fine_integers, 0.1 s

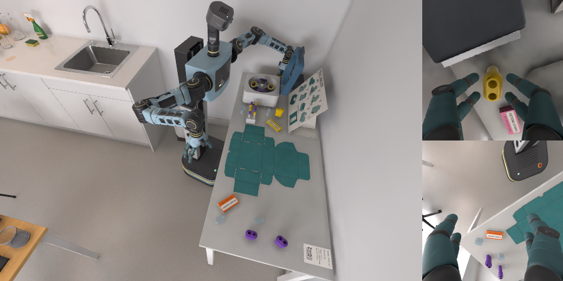R 218 -470 272, 0 0 -100, 34 94 0, 112, tips 19 -66 131, 19 66 131, -19 66 131, -19 -66 131. L 360 635 62, 0 0 -100, -10 -100 0, 44, tips 18 30 131, 19 -30 131, -19 -30 131, -19 30 131. Base. Camera 553 -943 1094, -30 54 -79, 88 48 -1
21792,-47037,27194,5479,30908,-11,11170,1857,-6589,13114,1857,6575,13119,-1857,6574,13119,-1857,-6576,13119,36031,63531,6162,-31372,1540,39,4394,1847,3005,13129,1857,-3009,13109,-1857,-2981,13115,-1857,3019,13079,0,0,0

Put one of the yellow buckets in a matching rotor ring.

21765,-47051,27191,5477,30903,-8,11170,1857,-6583,13117,1857,6567,13123,-1857,6567,13123,-1857,-6567,13123,36016,63521,6135,-31361,1546,26,4195,1847,2710,13128,1857,-2719,13108,-1857,-2689,13112,-1857,2730,13078,2,3,0
